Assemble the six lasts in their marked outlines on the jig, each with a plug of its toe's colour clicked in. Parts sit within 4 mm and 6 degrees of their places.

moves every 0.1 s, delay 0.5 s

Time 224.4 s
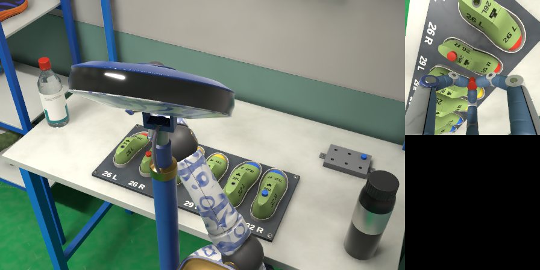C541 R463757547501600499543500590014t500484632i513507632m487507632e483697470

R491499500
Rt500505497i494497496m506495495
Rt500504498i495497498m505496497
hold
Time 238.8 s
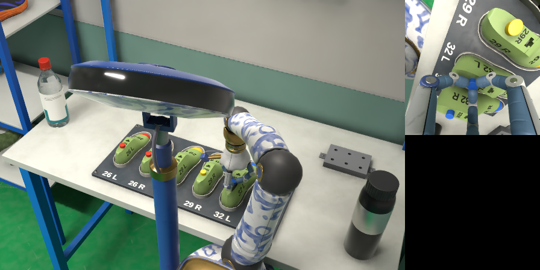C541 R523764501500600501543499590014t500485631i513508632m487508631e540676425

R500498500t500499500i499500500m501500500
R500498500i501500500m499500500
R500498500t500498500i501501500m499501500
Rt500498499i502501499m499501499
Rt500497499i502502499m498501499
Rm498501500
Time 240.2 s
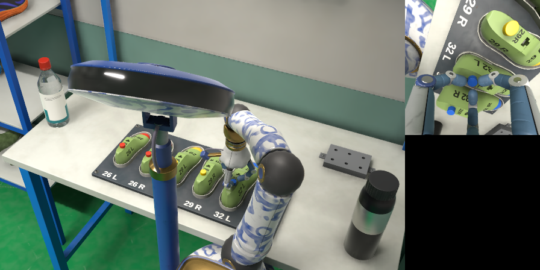C541 R523761501500600500543500590023t500480632i517510632m484510632e541676425

R500485500t500490506
R500492500i505503504m495503504
Rt500497502
Rt500499500
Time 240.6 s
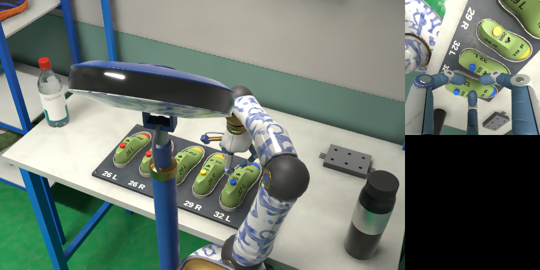C541 R523744501500600501543499591034t500475633i521512633m479512633e543677422

Rt500499501
Rt500501500
hold
hold
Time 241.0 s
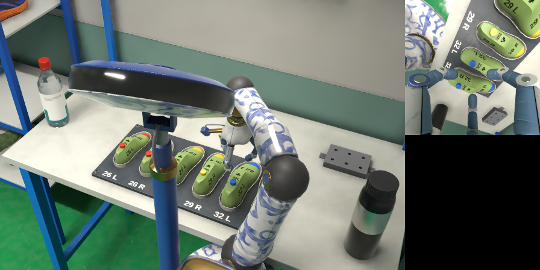C541 R523738501500600501543499591059t500462639i532519640m468519639e543677422

hold
Rt500499500
hold
hold
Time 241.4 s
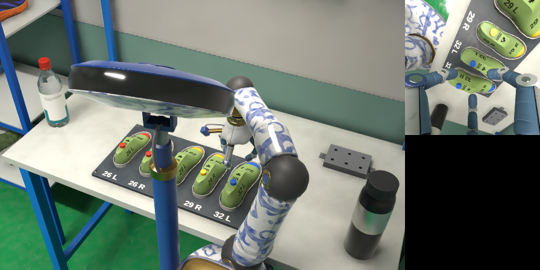C541 R523738501500600500543500590059t500462640i532519640m468519639e543677422

hold
hold
hold
hold
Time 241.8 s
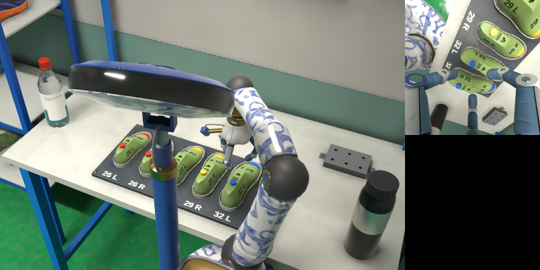C541 R523738501500600500543500590059t500463640i532519640m468519639e543677422

hold
hold
hold
hold
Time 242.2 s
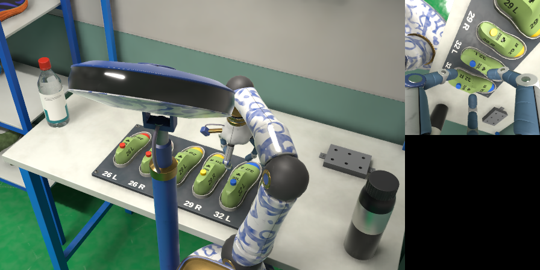C541 R523738501500600500543500590059t500462640i532519640m468519639e543677422

done
